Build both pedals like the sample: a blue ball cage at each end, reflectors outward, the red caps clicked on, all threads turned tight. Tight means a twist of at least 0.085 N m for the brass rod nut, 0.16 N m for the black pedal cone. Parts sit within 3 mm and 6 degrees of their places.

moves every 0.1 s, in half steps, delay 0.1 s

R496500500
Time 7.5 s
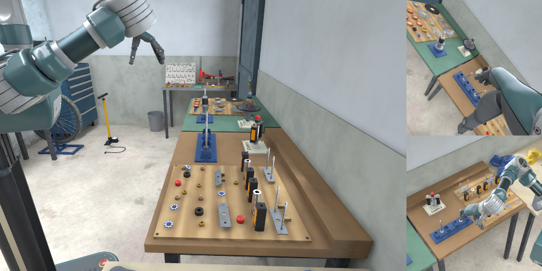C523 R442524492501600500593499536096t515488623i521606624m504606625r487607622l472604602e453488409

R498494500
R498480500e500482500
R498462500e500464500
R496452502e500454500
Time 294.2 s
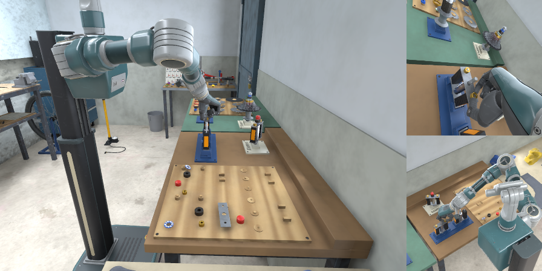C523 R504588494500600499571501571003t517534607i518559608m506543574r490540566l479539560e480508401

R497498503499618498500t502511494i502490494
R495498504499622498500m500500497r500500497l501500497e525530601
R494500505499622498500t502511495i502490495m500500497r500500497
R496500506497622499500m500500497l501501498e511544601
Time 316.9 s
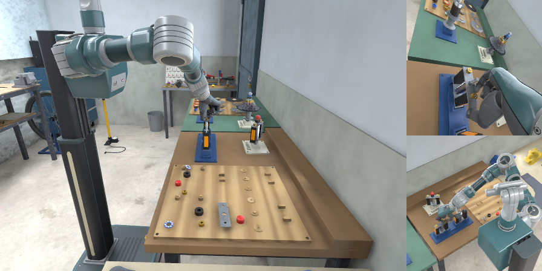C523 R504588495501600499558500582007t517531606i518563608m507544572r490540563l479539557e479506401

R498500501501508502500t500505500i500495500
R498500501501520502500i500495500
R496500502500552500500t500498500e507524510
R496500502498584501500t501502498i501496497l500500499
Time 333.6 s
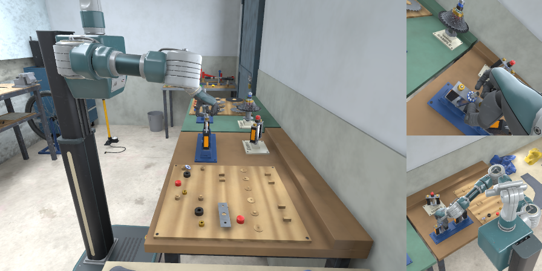C523 R504586502499600508599499515019t517523606i517571608m507544572r490541562l478540556e484523413

R493454485r500500502l501500502
R488462459498494501500m500500501
R483474435498492501500r500500502l500500502e477478427
R479484413497490499500r500499501e465480406
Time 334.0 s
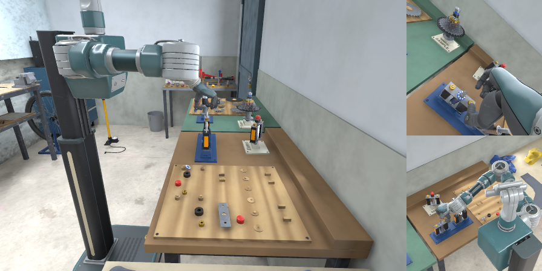C523 R502577496499600507598499518021t517522606i517572607m506544574r490541565l479540558e483518408

R475492399497488499500r500499501l500500501e451486395
R475498393496486500500e439488387
R476502395496486500500
R475508397496488500500
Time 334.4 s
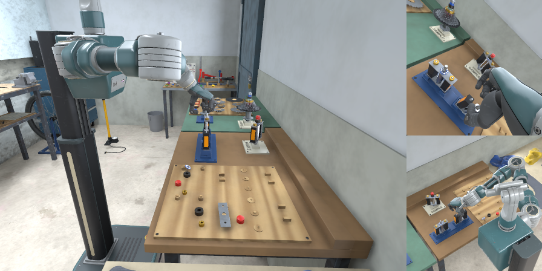C523 R498576475500600505596499527021t517522607i517572607m506544574r490540566l478539559e473514387

R474514395496488500500
R474518395496486500500e395502401
R476522396497486499500
R475528399497488499500
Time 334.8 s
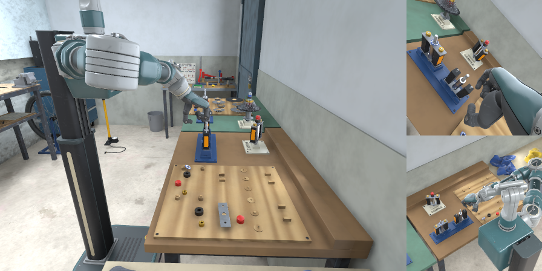C523 R492579452499600502593500536021t517522607i517572607m506544574r490540566l478539559e455515365

R476538401497488499500
R479548406496490500500
R480560414496490500500
R482572427497490499500
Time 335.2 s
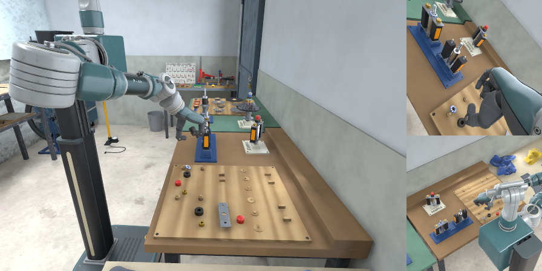C523 R488587432500600500590500543021t517522607i517572607m506544574r490540566l478539559e430518351

R484580441499492498500
R490578463e481512498
R493570481e503510503
R497552495e513510505
